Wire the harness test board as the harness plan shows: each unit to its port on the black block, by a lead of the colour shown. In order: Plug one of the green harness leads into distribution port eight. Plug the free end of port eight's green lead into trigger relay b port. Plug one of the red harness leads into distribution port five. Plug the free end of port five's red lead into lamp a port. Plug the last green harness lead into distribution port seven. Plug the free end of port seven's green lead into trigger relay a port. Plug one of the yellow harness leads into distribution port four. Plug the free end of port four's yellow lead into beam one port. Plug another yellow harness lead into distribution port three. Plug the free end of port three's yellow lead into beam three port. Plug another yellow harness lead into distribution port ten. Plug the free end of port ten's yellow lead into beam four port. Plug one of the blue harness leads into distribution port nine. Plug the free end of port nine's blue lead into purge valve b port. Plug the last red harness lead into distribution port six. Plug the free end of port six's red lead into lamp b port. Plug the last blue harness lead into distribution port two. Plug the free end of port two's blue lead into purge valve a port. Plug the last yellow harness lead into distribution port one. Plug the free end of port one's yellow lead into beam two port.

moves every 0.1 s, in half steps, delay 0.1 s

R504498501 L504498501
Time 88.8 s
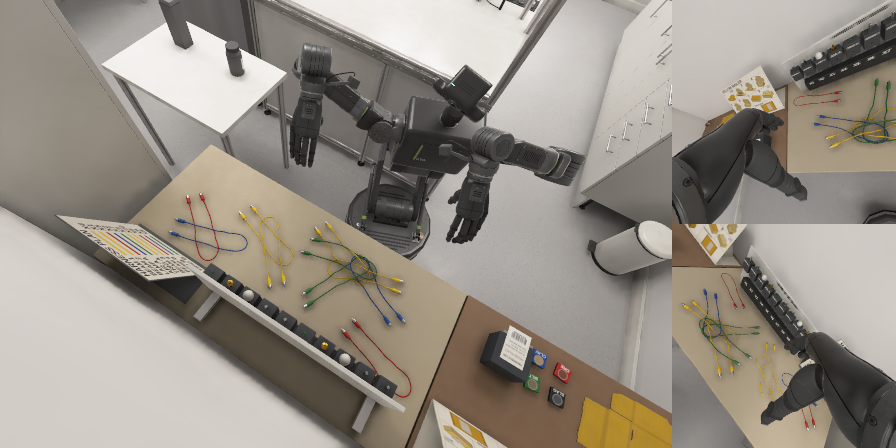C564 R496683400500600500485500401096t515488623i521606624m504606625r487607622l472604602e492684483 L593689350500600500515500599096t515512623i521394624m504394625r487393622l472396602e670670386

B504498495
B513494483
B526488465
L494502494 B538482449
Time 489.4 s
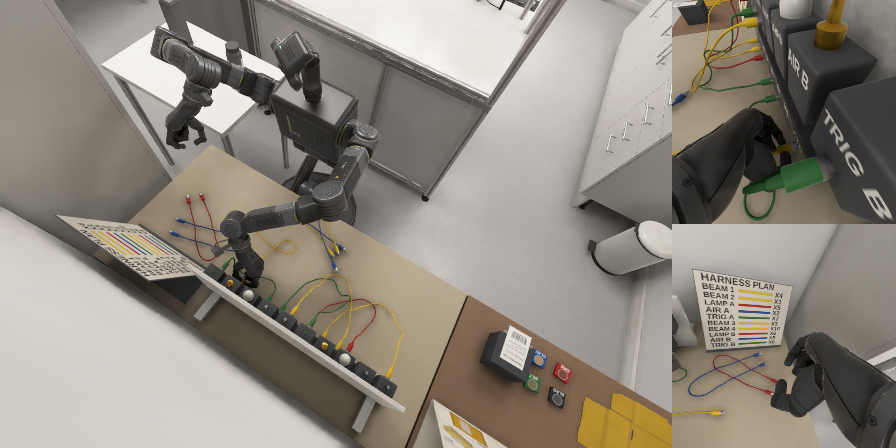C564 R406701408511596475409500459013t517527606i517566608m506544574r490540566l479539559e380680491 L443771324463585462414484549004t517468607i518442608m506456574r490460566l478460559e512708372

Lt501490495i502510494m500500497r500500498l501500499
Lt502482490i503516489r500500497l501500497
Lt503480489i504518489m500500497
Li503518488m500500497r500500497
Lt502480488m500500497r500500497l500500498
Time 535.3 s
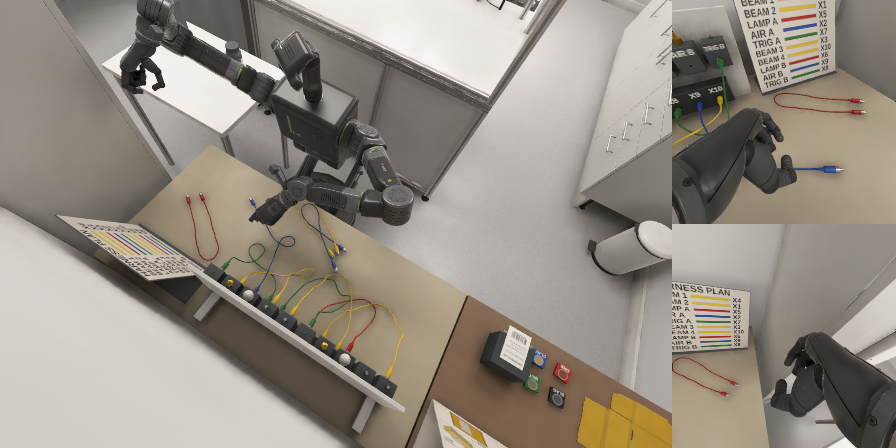C564 R377680439511596475409500458013t517527606i517566608m506544574r490540566l479539559e375688515 L450760389462584538568497574012t517472606i517434608m507457574r490460566l478461560e559704368

L479538543497538503500e465514490
L481540538497532503500e463516491
L485538531497522501500e467524491
L491526520499512502500e481516493
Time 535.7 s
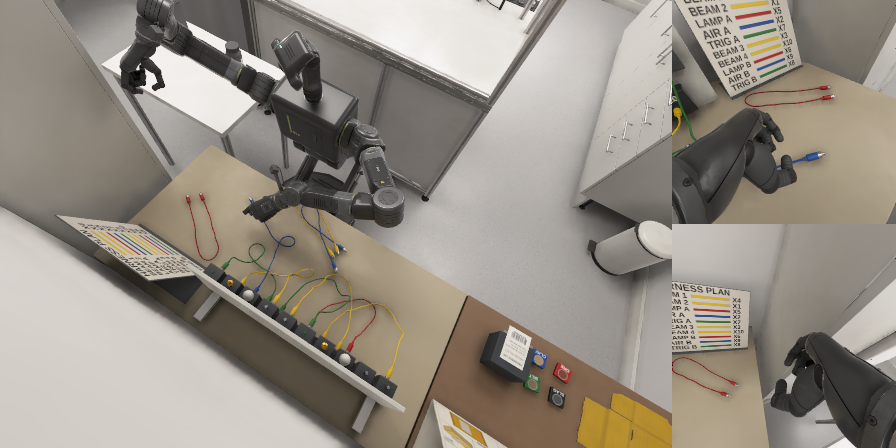C564 R377680439511596475409500459013t517527606i517566608m506544574r490540566l479539559e375688515 L446768397470585544583500556012t517472606i517434608m507457574r490460566l478461560e553707366

L497514509e493512496
hold
L504500501500500500500
hold
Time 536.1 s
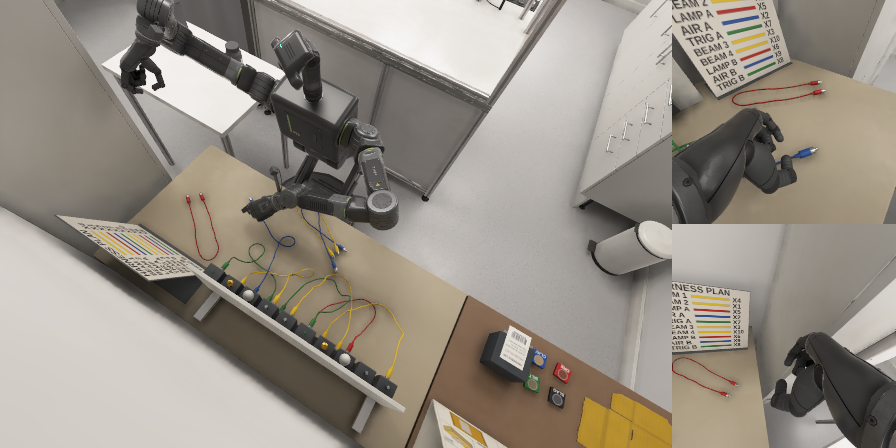C564 R377680439511596475409500459013t517527606i517566608m506544574r490540566l479539559e375688515 L445771399472585545585500553012t517472606i517434608m507457574r490460566l478461560e552709366

hold
hold
L494510513
L485524525
L480538533
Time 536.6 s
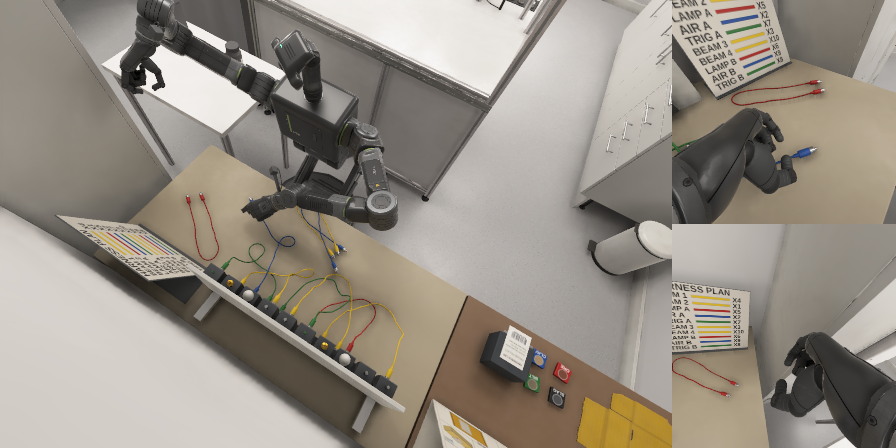C564 R377680439511596475409500459013t517527606i517566608m506544574r490540566l479539559e375688515 L444773401472585545585500553012t517472606i517434608m507457574r490460566l478461560e549711365

L478540533500498500500
L485540526
L492534518
L499522508
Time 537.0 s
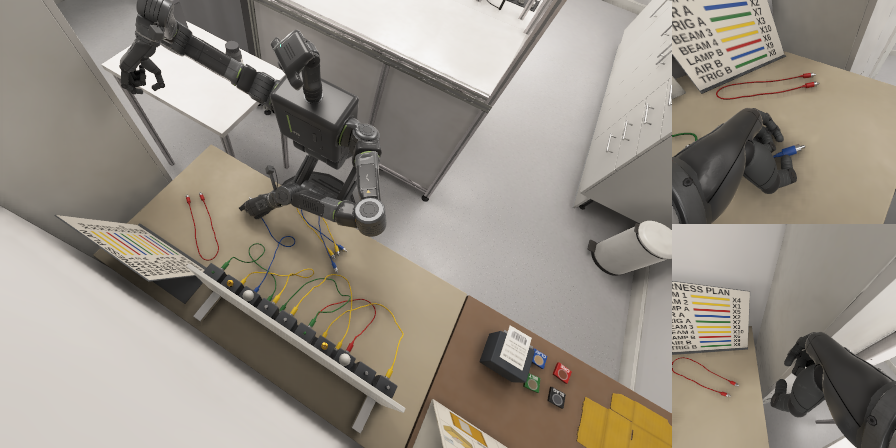C564 R377681439511596475409500459013t517527606i517566608m506544574r490540566l479539559e375688515 L440781406472585545584500554012t517472606i517434608m507457574r490460566l478461560e543719364

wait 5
L502496501
Lt500501500
hold
L502496501
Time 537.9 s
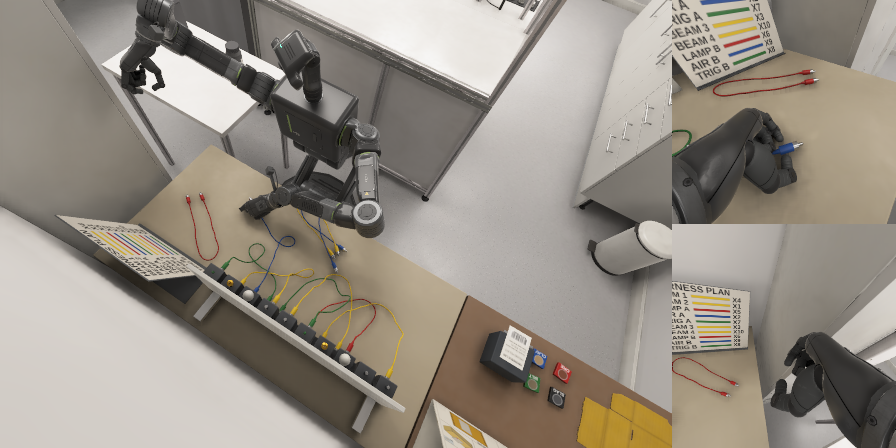C564 R377680439511596475409500459013t517527606i517566608m506544574r490540566l479539559e375688515 L440781406472585545584500554012t517473606i517434608m507457574r490460566l478461560e543720364

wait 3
Lt500495500i500505500
hold
Li500505500
Li500505500
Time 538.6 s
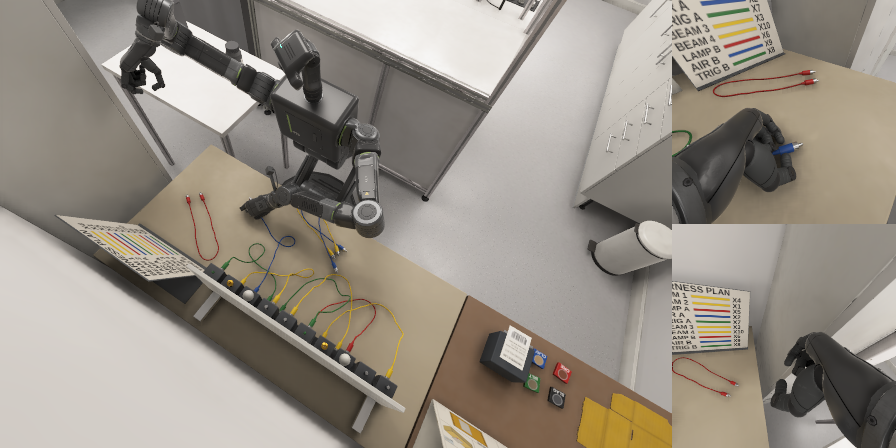C564 R377680439511596475409500459013t517527606i517566608m506544574r490540566l479539559e375688515 L440781406472585545584500554006t517468606i518438608m507457574r490460566l478461560e543720364

Lt500499500i500505500
Lt500498500i500505500
Lt500501500i500501500
Lt501494497i501507496m500500499r500499499l500500499
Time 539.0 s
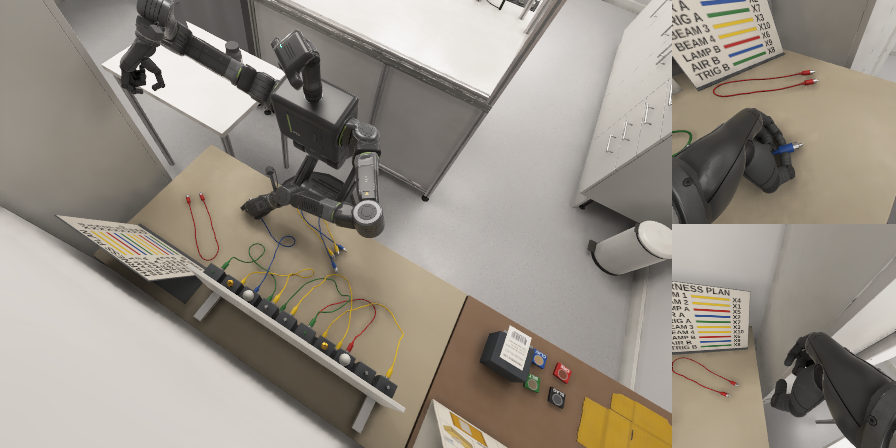C564 R377680439511596475409500459013t517527606i517566608m506544574r490540566l479539559e375688515 L440781406472585545584500554003t517468607i518442609m507457574r490460566l478461560e543720364

L502498501t502486492i503513491m500500497r500500497l501500497
Lt503481489i504517488
L502494501m500500497r500500497l501499497
L502488501t502482490i504517489m500500497r500500497l501499497
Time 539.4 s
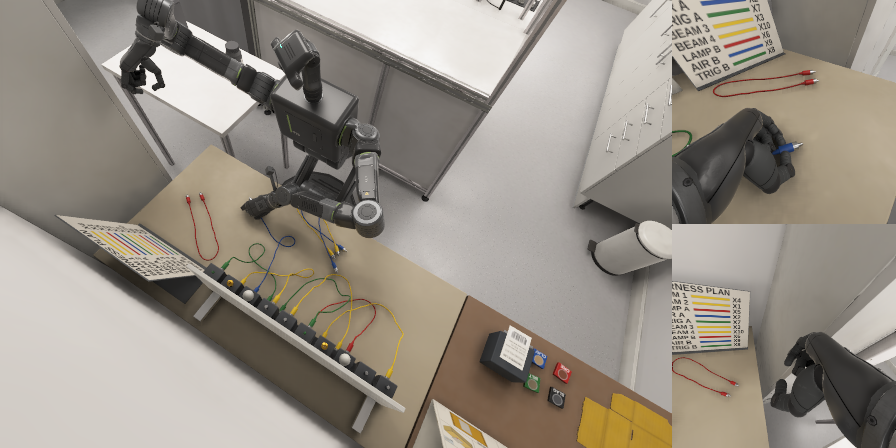C564 R377680439511596475409500459013t517527606i517566608m506544574r490540566l479539559e375688515 L440781406472585545584500554001t518466606i518443608m507457571r490460563l479461557e543720364

L502478501t501487493i503513492m500500497r500500497
L502470501t500492496i502509495m500500497r500500497l500500498
L502464501m500500497r500499497l500500498
L504464501m500500497l500500498e503466503
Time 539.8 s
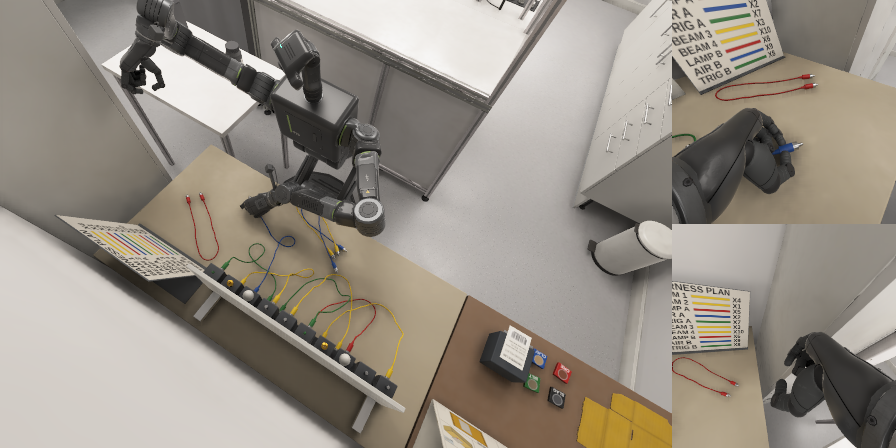C564 R377680439511596475409500459013t517527606i517566608m506544574r490540566l479539559e375688515 L440777406472585545584500554001t518466606i519443608m507457567r490460559l479460553e543717364

L504472501m500500497r500499498l500499498
L502484501
L502492501m500499498r499499498
hold
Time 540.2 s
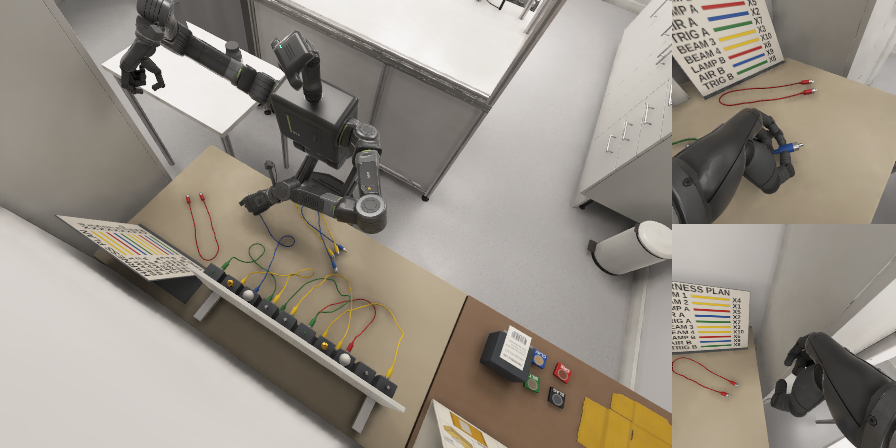C564 R377680439511596475409500459013t517527606i517566608m506544574r490540566l479539559e375688515 L440773406472585545584500554002t518466606i519443608m507457563r490459557l479459552e544713364

Lm500498499r499499499l500499499
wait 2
L506492489500490500500
L510484478501480498500
L514478465503468499500
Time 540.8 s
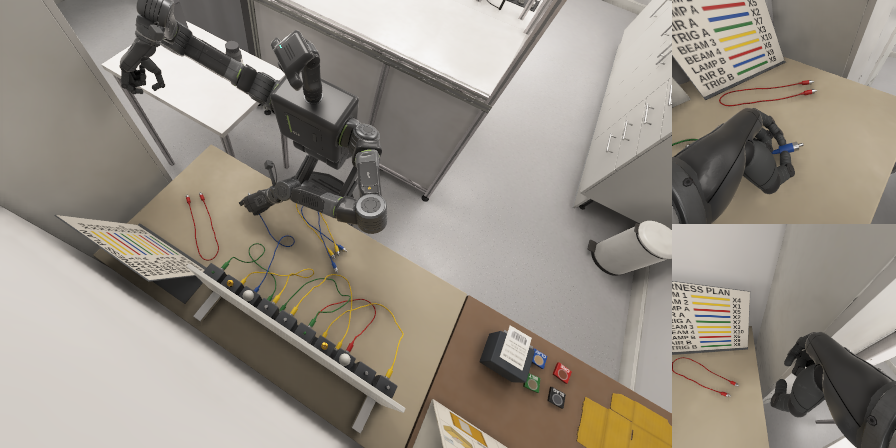C564 R377680439511596475409500459013t517527606i517566608m506544574r490540566l479539559e375688515 L440772405470585544583500557002t518466606i519443608m507455562r490458556l478458551e545713364

L516474459503462499500
L518474453503456499500
L518472453501456498500
L516472453501456498500e505484504
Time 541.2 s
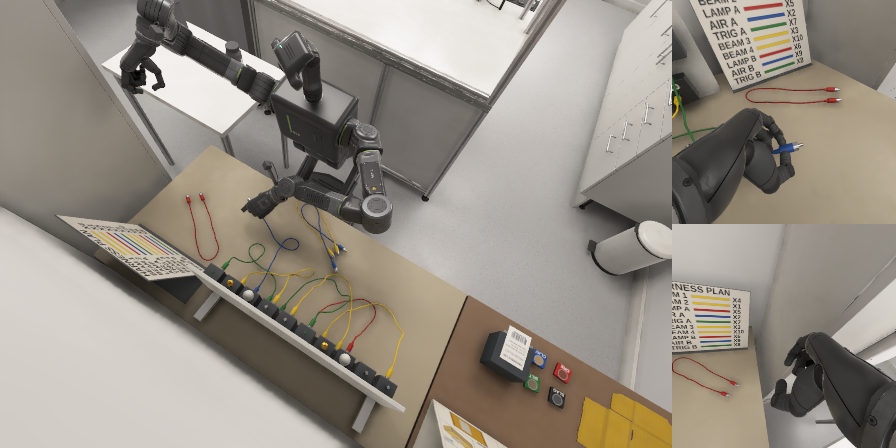C564 R377680439511596475409500458013t517527606i517566608m506544574r490540566l479539559e375688515 L443768397461584537566498575002t518466606i519443608m507455562r490458556l478458551e549713365

L516472455501456498500t501490495i501510494r500499500e499482504
L516472455501456498500e499476504
L518474455501456498500t502488494i503512493
L516472455501456498500t502487493i503513492
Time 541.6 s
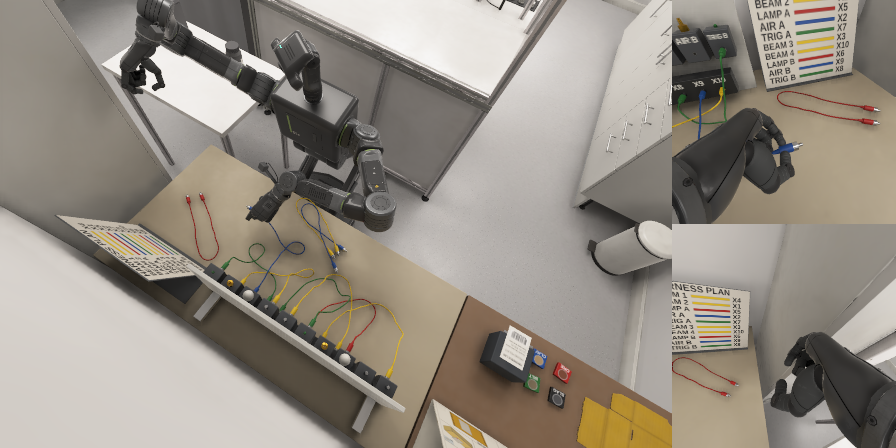C564 R377680439511596475409500458013t517527606i517566608m506544574r490540566l479539559e375688515 L445763387453585525541497591002t518466606i518443608m507455562r490457556l478458551e549709365

L516474455501456498500i503514492
L516474455503456499500t502485492i503515491
L516476455503456499500t501486492
L516476453503456499500t501490495i502510494r500499499
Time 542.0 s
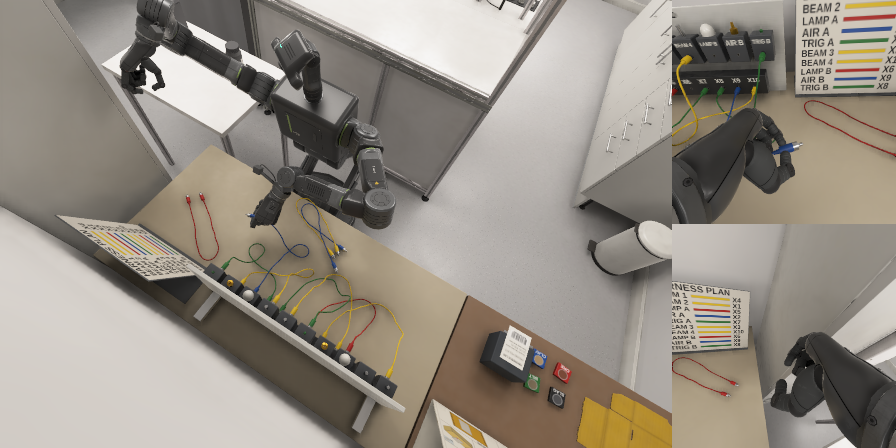C564 R377681439511596475409500459013t517527606i517566608m506544574r490540566l479539559e375688515 L448759378448585511514495599002t518466606i518443608m507455562r490457556l478458551e547706366

L516478453501456498500i502511494
L516478453501456498500t501491495i502510494
L514478452501456498500
L514478452502456501500e479480505
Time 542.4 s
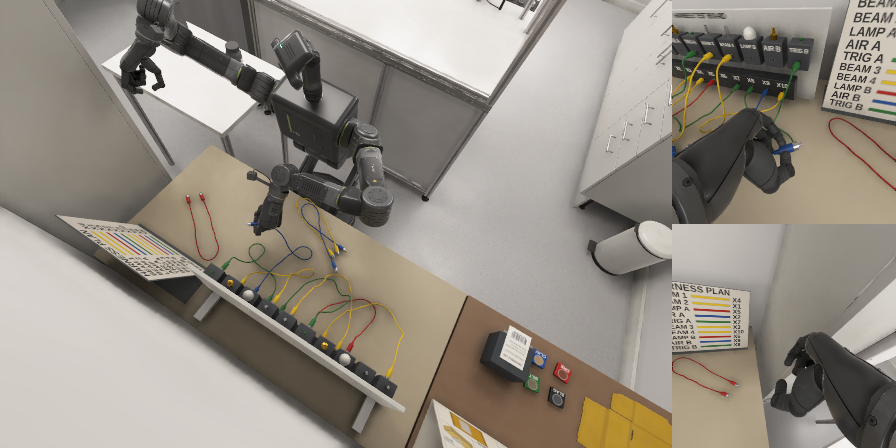C564 R377680439511596475409500459013t517527606i517566608m506544574r490540566l479539559e375688515 L450755368448585497485494599002t518466606i518443608m507455562r490456556l478458551e544703367

L514480452502456501500
L514482452502456501500
L515482450503456499500
L515482450502456501500
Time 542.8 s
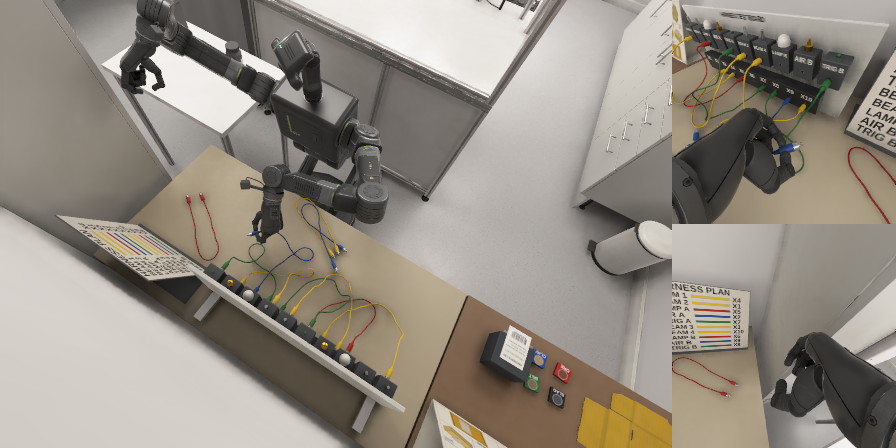C564 R377680439511596475409500459013t517527606i517566608m506544574r490540566l479539559e375688515 L453751359450585484457492590002t518466606i518443608m507455562r490456555l478458551e540701367

L515482450502456501500
L513484450502456501500
L510484446502456501500
L508484446502456501500e466490507
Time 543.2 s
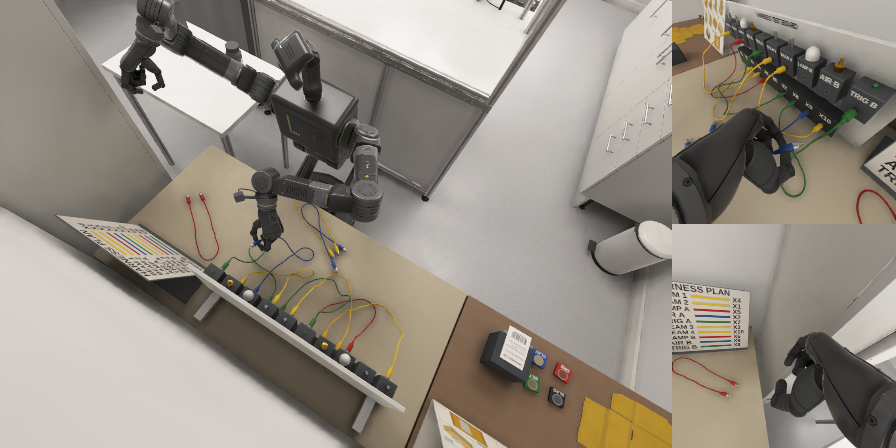C564 R377680439511596475409500459013t517527606i517566608m506544574r490540566l479539559e375688515 L455748348457586472433491574002t518466606i518443608m507455562r490456555l478458551e535700368

L503486442502458501500e456476517
L490486431502462501500
L475488424502466501500
L471494431500478500500t500490495i502511494
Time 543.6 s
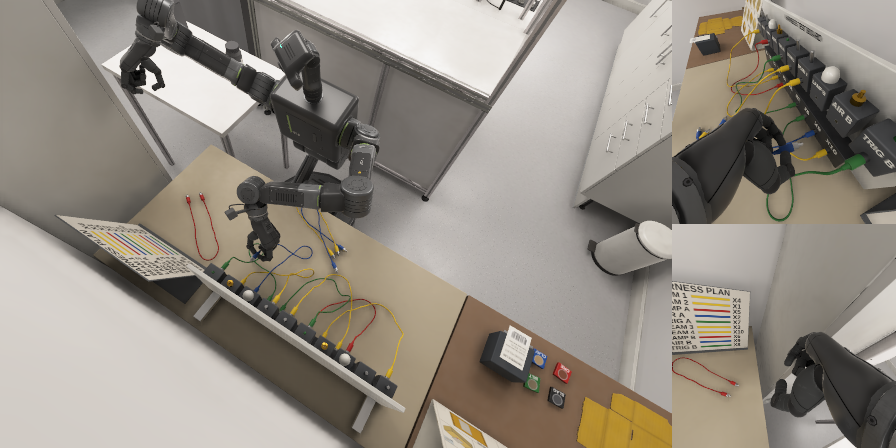C564 R377680439511596475409500459013t517527606i517566608m506544574r490540566l479539559e375688516 L455746336465586463416489553002t518466606i518443608m507455562r490456555l478458551e525697371

L472498446t501488493i503513492
L483498469498498499500t501486492i503514491
L494498487t502484491i504516489
L501496498t501488494i503513492
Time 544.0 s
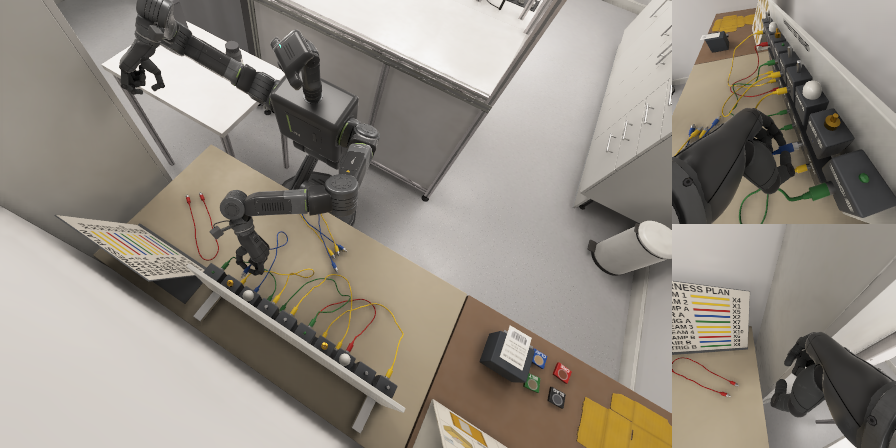C564 R377681439511596475409500459013t517527606i517566608m506544574r490540566l479539559e375688516 L450746326469586460412490547002t518466606i518443608m507455562r490456555l478458551e519699372

L502498501499500502500t500491495i502510494
hold
hold
hold
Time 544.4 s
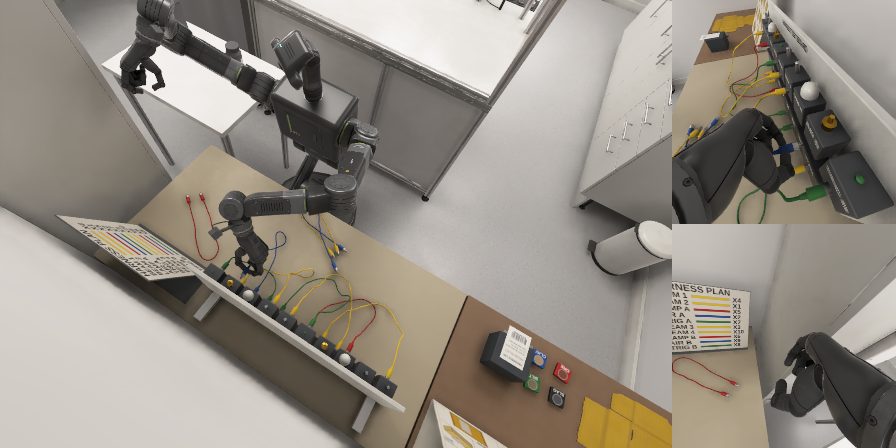C564 R377680439511596475409500458013t517527606i517566608m506544574r490540566l479539559e375688516 L450746326469586460412490547002t518466606i518443608m507455562r490456555l478458551e519699372

hold
L502496494500502500500
L499496489500506500500
L497498484
L494498485502504501500
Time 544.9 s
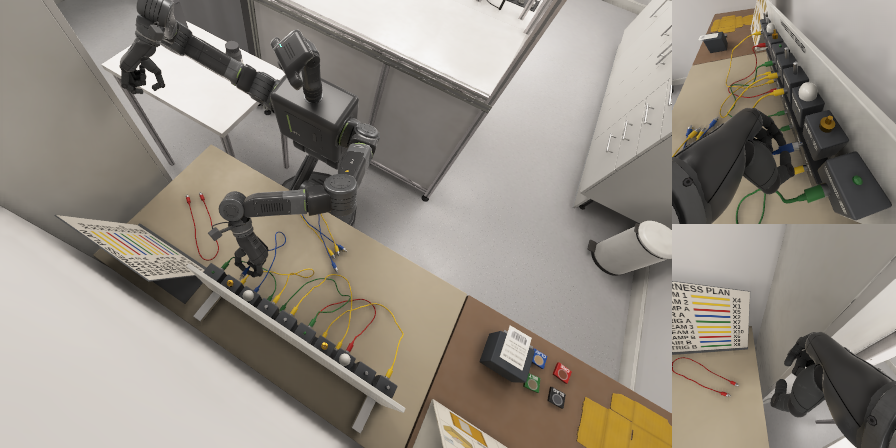C564 R377680439511596475409500459013t517527606i517566608m506544574r490540566l479539559e375688516 L449746325468586461413490549002t518466606i518443608m507455562r490456555l478458551e519699372

L494498485
L493496489500502500500
L496498492t501490495i502511493
Lt502488494i503513492
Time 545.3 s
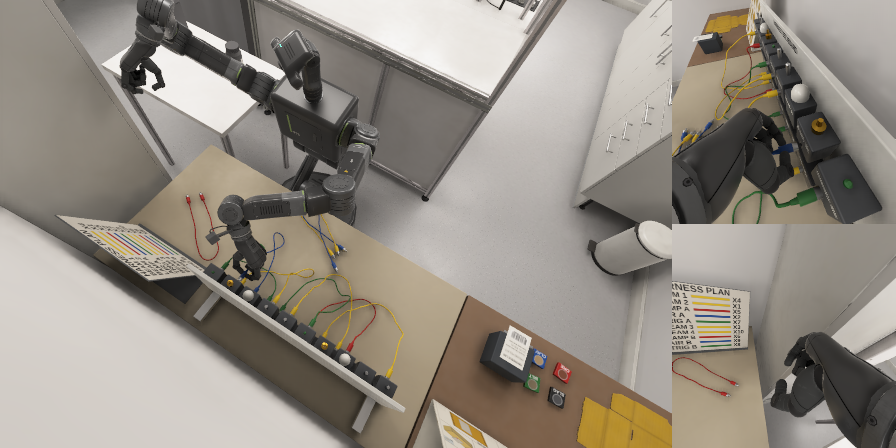C564 R377680439511596475409500459013t517527606i517566608m506544574r490540566l479539559e375688516 L448745323467587462414490550002t517466606i518443608m507455562r490456555l478458551e517700372

Lt503486493i503515491
Lt503484492i504516489
Lt503482490i504518487
L498498495t504481489i505520486
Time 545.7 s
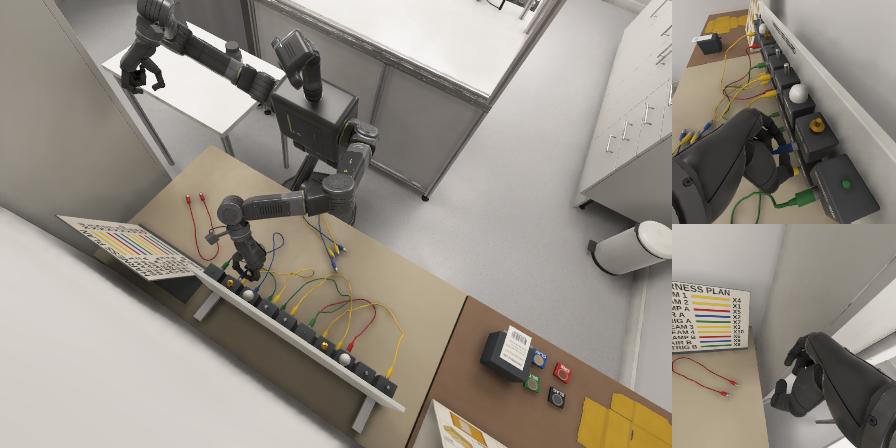C564 R377680439511596475409500459013t517527606i517566608m506544574r490540566l479539559e375688515 L448746323467586462414490550002t516466606i518443608m507455562r490456555l478458551e517700372

L496498492
L493498489
L492498487
L492498487
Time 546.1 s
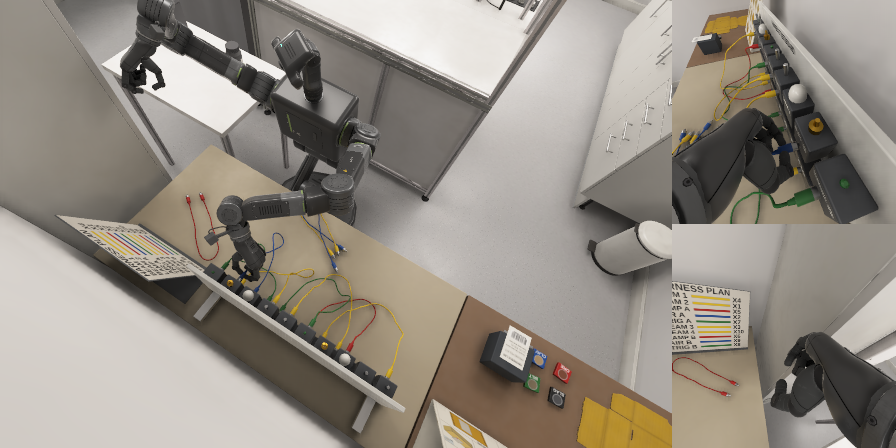C564 R377680439511596475409500458013t517527606i517566608m506544574r490540566l479539559e375688515 L447746322468587462414490550002t516466606i518443608m507455562r490456555l478458551e516700372

L491498484
hold
L494498492
hold
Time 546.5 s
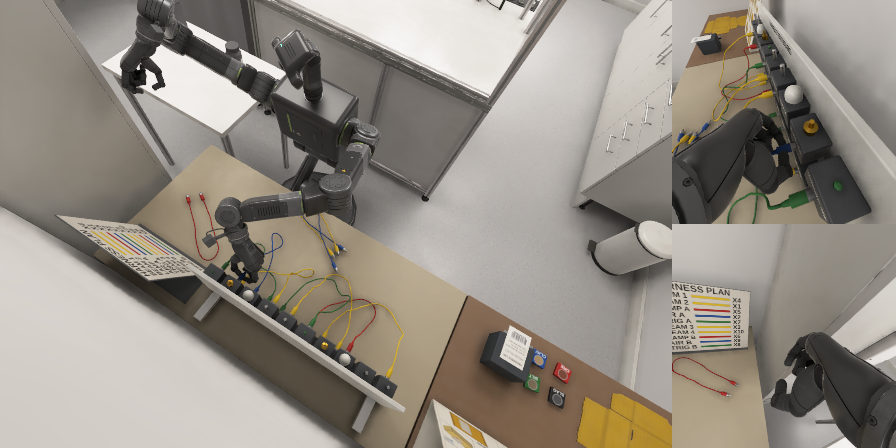C564 R377680439511596475409500458013t517527606i517566608m506544574r490540566l479539559e375688515 L447746321468587462414490550002t515465606i518443609m507455562r490456555l478458551e515701373

hold
L498498495t503485492i503516490
L499498496t501495498i501506497
L503498499t500501500i500499500
L504498501t500502500
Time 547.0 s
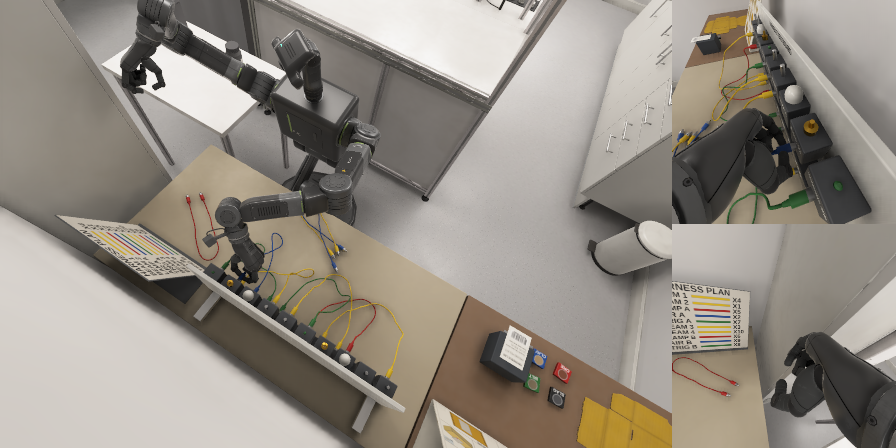C564 R377680439511596475409500459013t517527606i517566608m506544574r490540566l479539559e375688516 L447745321467586462414490550002t515465606i518442609m507455562r490456555l478458551e516701372

Lt501503501i500498500
L506496506t500503501i499498500
L515480518500504500500t500506501i499493500m500501502r500501501l500501501
L526460536500510500500t501506501i499492499m500501505r500503503
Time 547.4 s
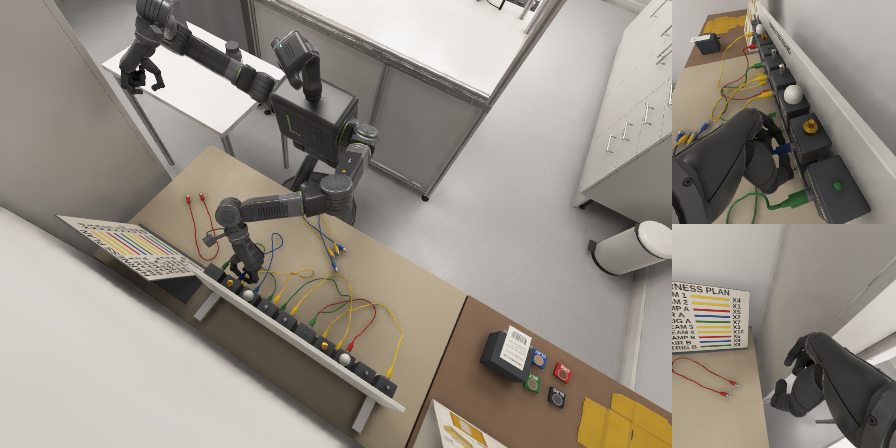C564 R377681439511596475409500459013t517527606i517566608m506544574r490540566l479539559e375688516 L447745321467586462414490550007t515469606i518439609m507455563r490456556l478458551e517700372

L537456559500518500500t502503500i500495499m500501506r500502506l500501504
L540464579498528499500t502500500m500500506r500501504l501501504
L527484581498534499500i500501500m499500506r500499505l501501506
L506498574498540499500m499501505r500501505
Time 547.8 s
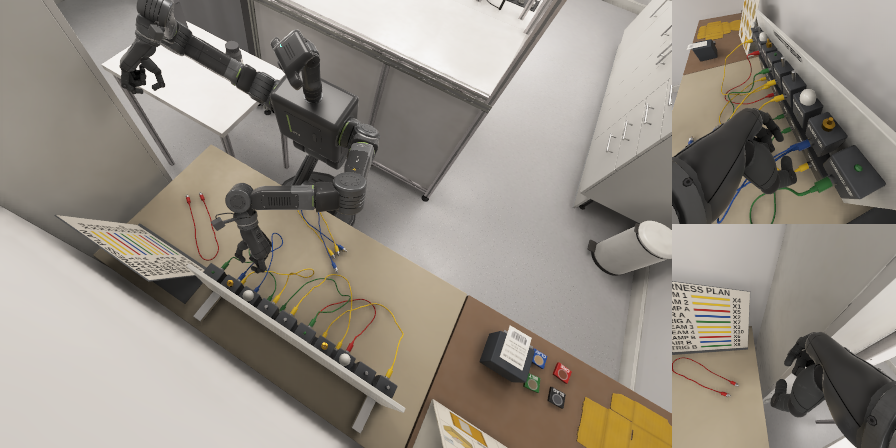C564 R377680439511596475409500458013t517527606i517566608m506544574r490540566l479539559e375688516 L453738333463586465422491561013t517473607i518433608m507456570r490459561l478460555e530694371

L484508564500542500500l500501504
L474512559498542499500m500500502l500500502
L469512553498542499500r500500501
L467514552498542499500
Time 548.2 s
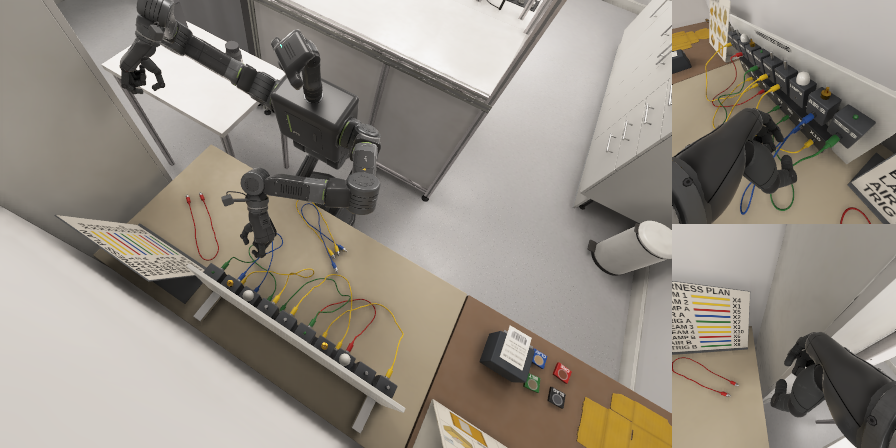C564 R377681439511596475409500459013t517527606i517566608m506544574r490540566l479539559e375688516 L449740346455586475441492580012t517472607i517434608m506457574r490460565l478461559e534694370

L466514550500542500500
L463516551497542501500
L462516548497542501500e496506499
L462516550497544501500e494508498
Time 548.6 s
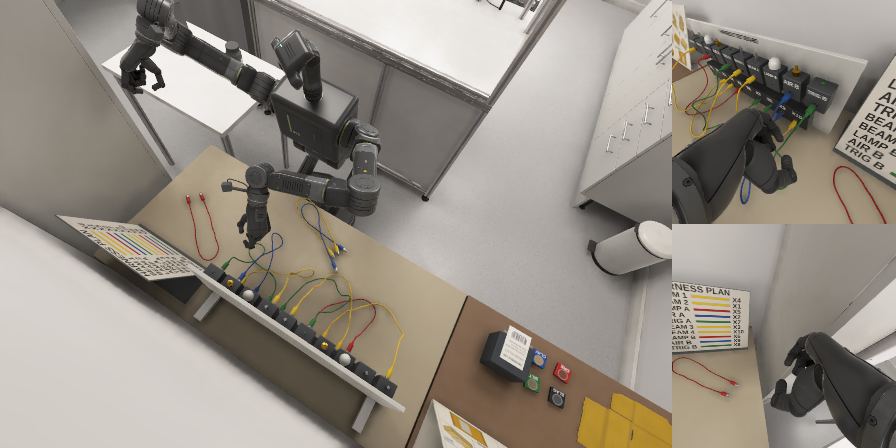C564 R377680439511596475409500459013t517527606i517566608m506544574r490540566l479539559e375688515 L442743355450586487465493593012t517472607i517434608m506456574r490460566l478461559e534696370

L462516548498542499500e497508497
L460514548497542501500
L460516548497542501500
L459516545499542502500
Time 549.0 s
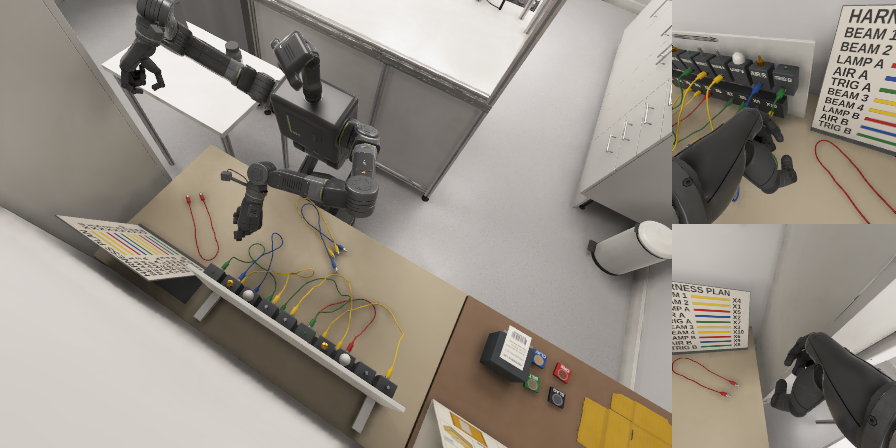C564 R377680439511596475409500458013t517527606i517566608m506544574r490540566l479539559e375688515 L434747365448586500492495600012t517472607i517434608m506456574r490460566l478461559e532698369

L458516543499542502500
L455516544499542502500
L455516544497542501500
L455514544497542503500
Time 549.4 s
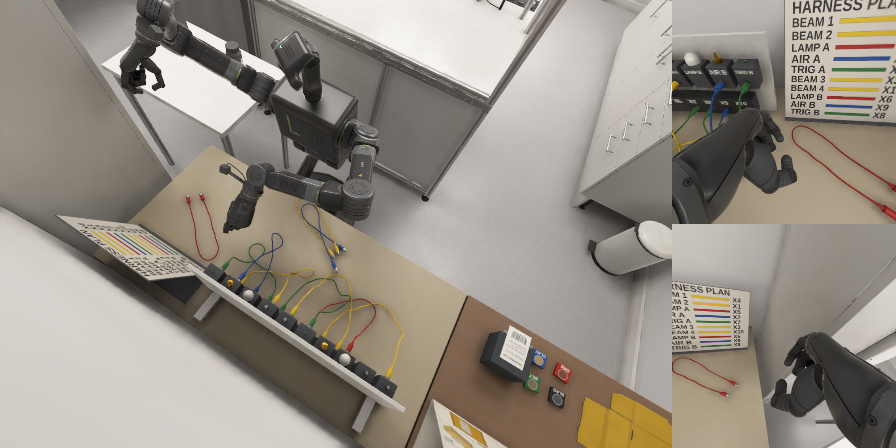C564 R377680439511596475409500459013t517527606i517566608m506544574r490540566l479539559e375688515 L425750374450585514520495598012t517472607i517434608m506456574r490460566l478461559e529701368

L456516542499544504500
L454514541499542504500
L452516541499542502500e472514503
L452516543499542502500
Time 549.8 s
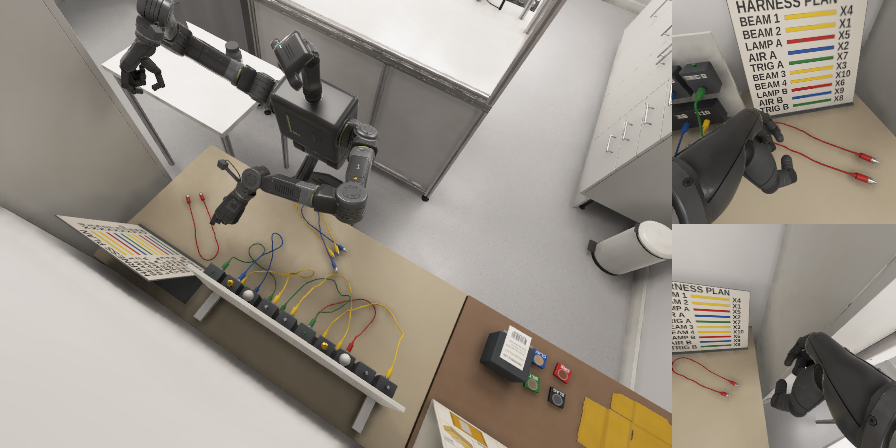C564 R377680439511596475409500459013t517527606i517566608m506544574r490540566l479539559e375688515 L416754382455585526546497589012t517472607i517434608m506456574r490460566l478461559e524705368

L452518541499542502500
L452520543499542504500
L452522543499542504500
L450528546499542504500
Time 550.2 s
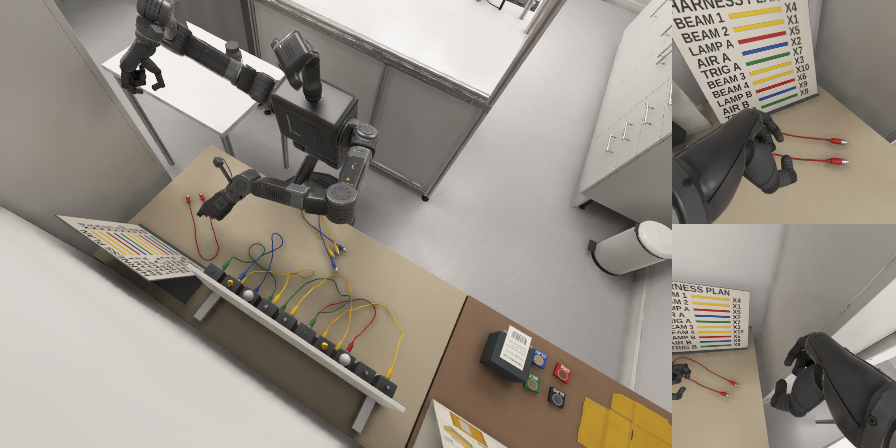C564 R377680439511596475409500459013t517527606i517566608m506544574r490540566l479539559e375688515 L406758391463585537569498572012t517472607i517434608m506456574r490460566l478461559e517709370

L452536547499540504500
L455546550499536504500
L467550541499528502500
L478544533499518502500
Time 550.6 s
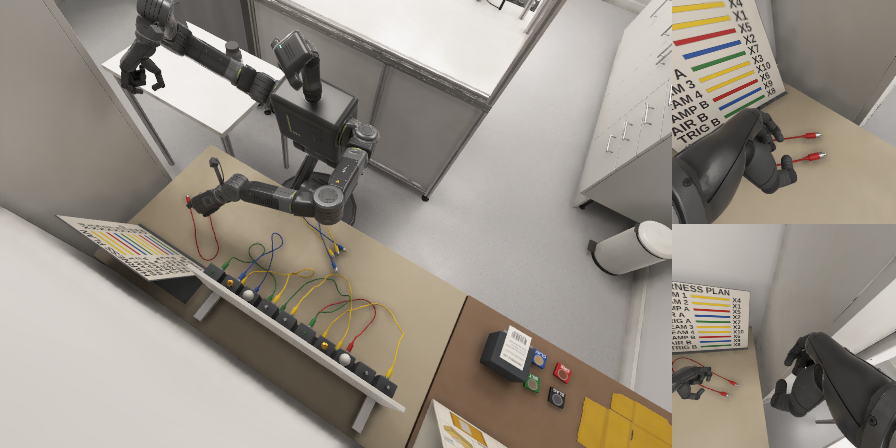C564 R377680439511596475409500459013t517527606i517566608m506544574r490540566l479539559e375688515 L397765400472585545585500553012t517472607i517434608m506456574r490460566l478461559e508717372

L492528518499510502500
L499512508
L501502503500500500500
hold
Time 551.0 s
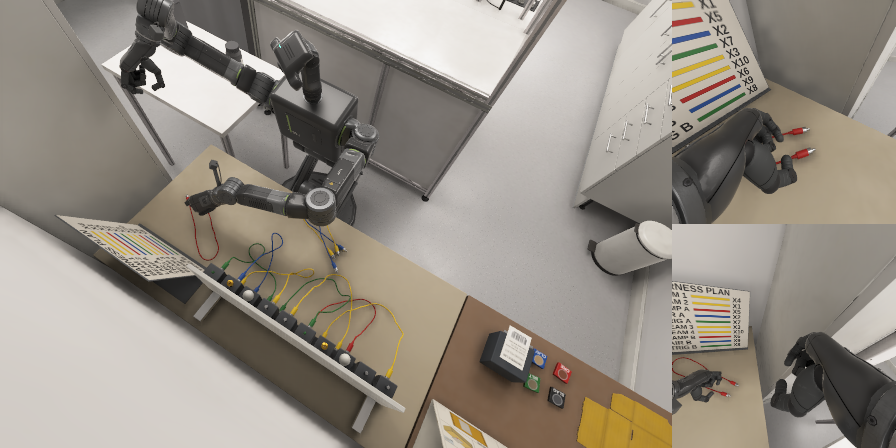C564 R377680439511596475409500459013t517527606i517566608m506544574r490540566l479539559e375688515 L395771403475585547588501547012t517472607i517434608m506456574r490460566l478461559e506721373

hold
hold
hold
L497512509
L490526522
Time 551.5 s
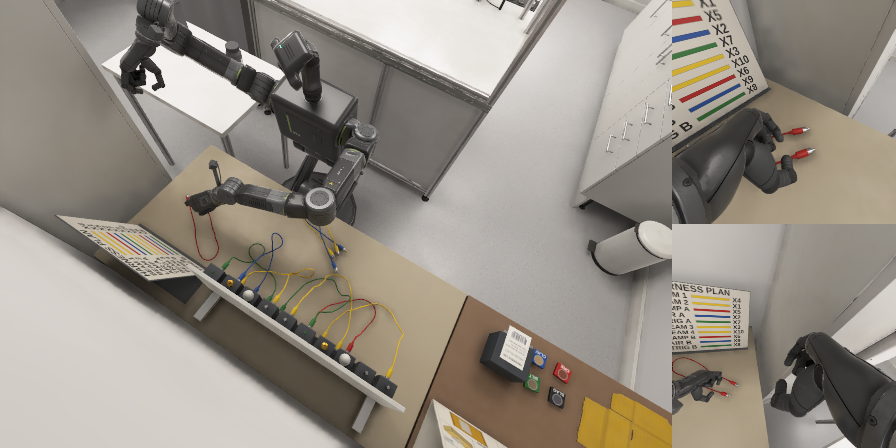C564 R377680439511596475409500459013t517527606i517566608m506544574r490540566l479539559e375688515 L395771403475585547588500547012t517472607i517434608m506456574r490460566l478461559e505721373

L485540531
L485540531500498500500
L490540522
L495532515
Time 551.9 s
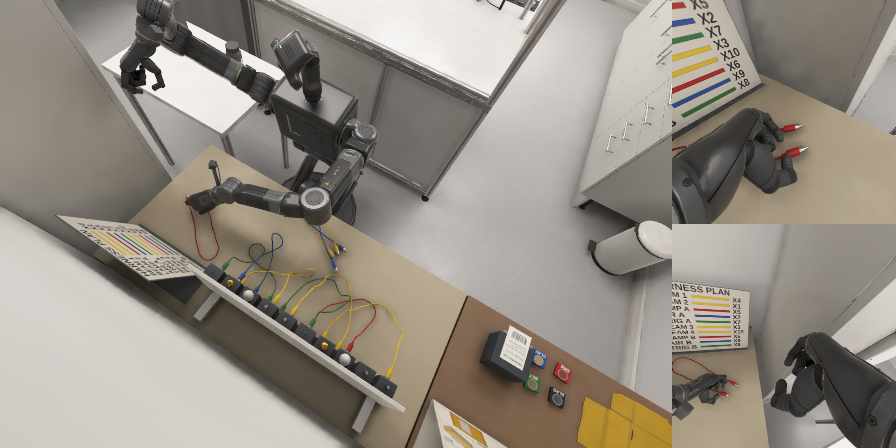C564 R377681439511596475409500459013t517527606i517566608m506544574r490540566l479539559e375688515 L392778408475585547588500548012t517472607i517434608m506456574r490460566l478461559e501725375

L498520506
hold
hold
hold
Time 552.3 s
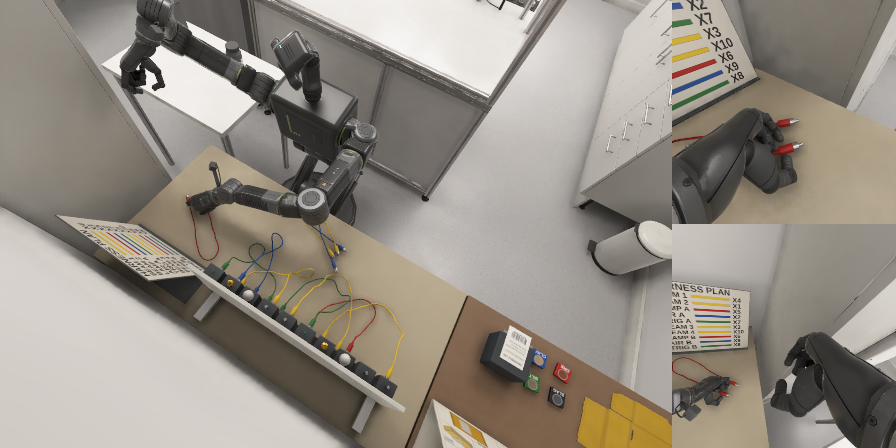C564 R377680439511596475409500459013t517527606i517566608m506544574r490540566l479539559e375688515 L391782409474585547588500548012t518472607i517434608m506456574r490460566l478461559e500726376

hold
hold
L502498501
L502494501
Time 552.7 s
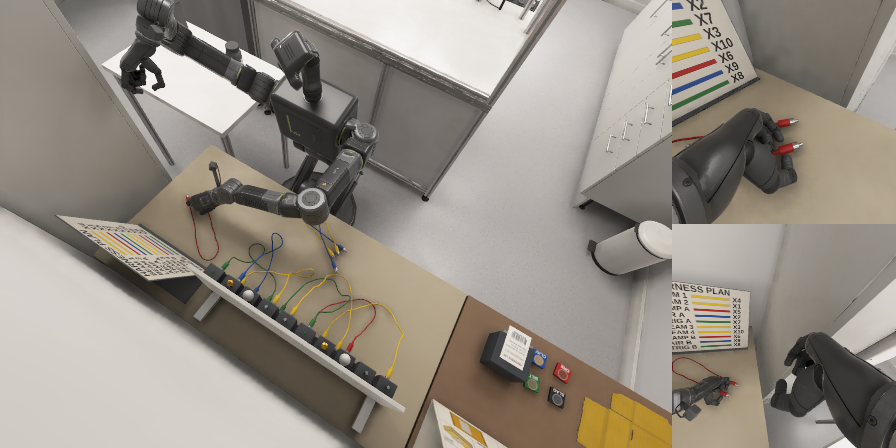C564 R377680439511596475409500459013t517527606i517566608m506544574r490540566l479539559e375688515 L391782409474585547588500548012t518472607i517434608m506456574r490460566l478461559e500726376

hold
hold
L504496501
hold
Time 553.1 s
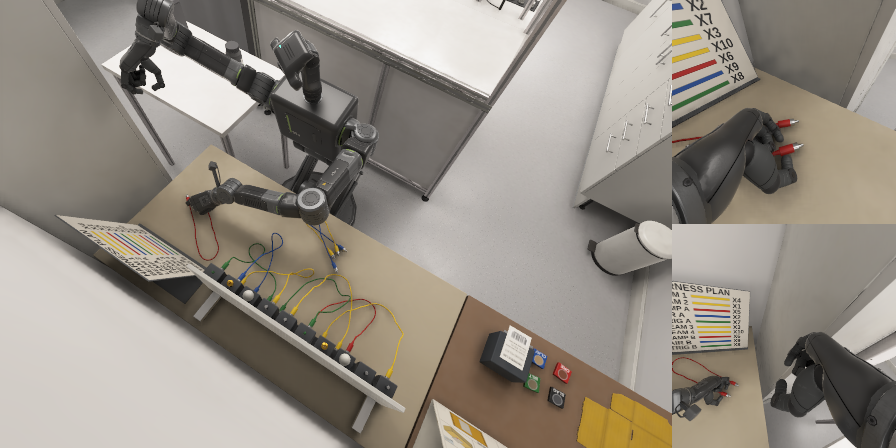C564 R377680439511596475409500459013t517527606i517566608m506544574r490540566l479539559e375688515 L391781409474585547588500548012t518472607i517434608m506456574r490460566l478461559e500726376

hold
hold
Lt500495500i501505500
hold
Li501505500
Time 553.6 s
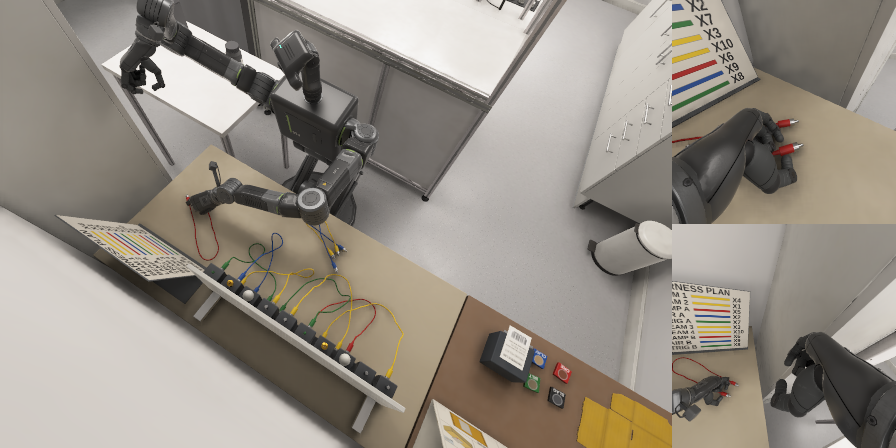C564 R377680439511596475409500459013t517527606i517566608m506544574r490540566l479539559e375688515 L391781409474585547588500548009t517470607i518436608m506456574r490460566l478461559e500726376

Li500505500
Lt500499500i500505500
Lt500498500i500505500
Lt500499498i500503498
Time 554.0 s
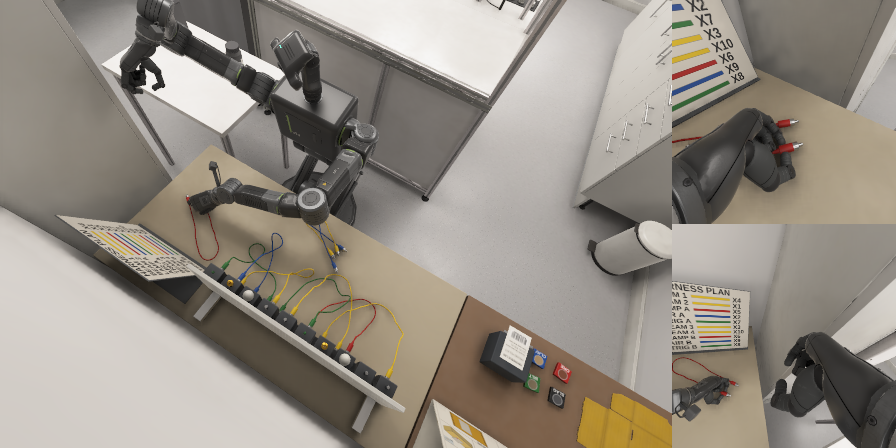C564 R377680439511596475409500459013t517527606i517566608m506544574r490540566l479539559e375688515 L391781409474585547588500548004t518467607i518442609m506456574r490460566l478461559e500726376

Lt501491495i502509494m500500497r500500498l501500498
Lt502484490i503515489r500500497
Lt503482490i504517489m500500497l501500497
L502494501t502481489i504518488m500500497r500500497
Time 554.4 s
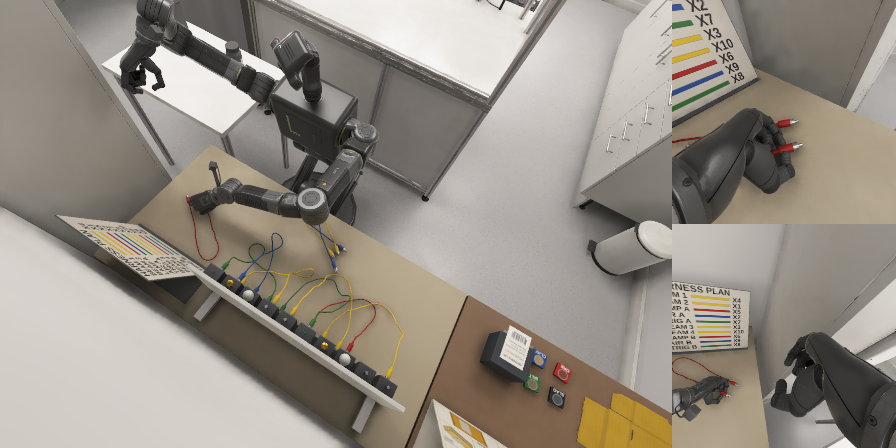C564 R377680439511596475409500459013t517527606i517566608m506544574r490540566l479539559e375688515 L391781409474585547588500548002t518466606i519443607m506456572r490460564l479461558e500726376

L502488501t502483490i503517489m500500497r500500497l501500498
L502476501t501487493i503513492m500500497l500500498
L504468501t500492496i502509495m500500497r500500497l500500498
L504464501m500500497l500500498
